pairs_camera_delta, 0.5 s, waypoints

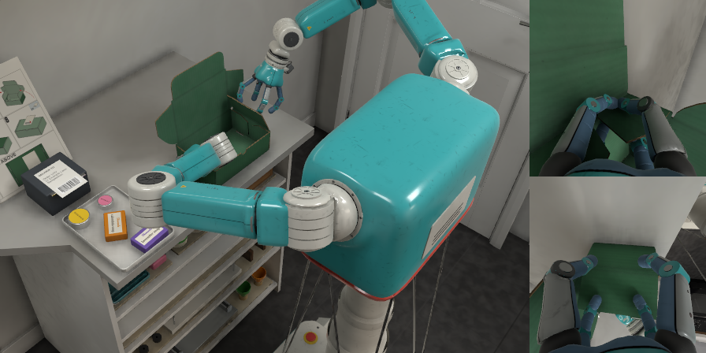R -23 -198 1699, -39 80 47, 13 55 -83, 74, tips 0 -45 123, 44 0 123, 0 43 123, -45 0 123. L -206 -26 1652, -46 16 87, -87 -29 -40, 0, tips 0 8 121, 7 0 121, 0 -6 122, -6 0 122. Base. Camera 1164, 3 -71 -70

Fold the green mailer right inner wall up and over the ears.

R: position x=-7 y=+8 z=-1 rotation rx=-0.7 ry=-1.1 rz=+0.3 grip=+4 thumb thumb_x=+0 thumb_y=+0 thumb_z=+0 index index_x=+0 index_y=+0 index_z=+0 middle middle_x=+0 middle_y=+5 middle_z=+1 ring ring_x=+0 ring_y=+0 ring_z=+0 | L: position x=+0 y=+7 z=+7 rotation rx=-0.1 ry=-0.7 rz=+0.0 grip=+1 thumb thumb_x=-1 thumb_y=-23 thumb_z=-17 index index_x=-33 index_y=-3 index_z=-31 middle middle_x=-2 middle_y=+36 middle_z=-37 ring ring_x=+37 ring_y=-2 ring_z=-41 | base forward=+0 left=+0 turn_left=+0.0
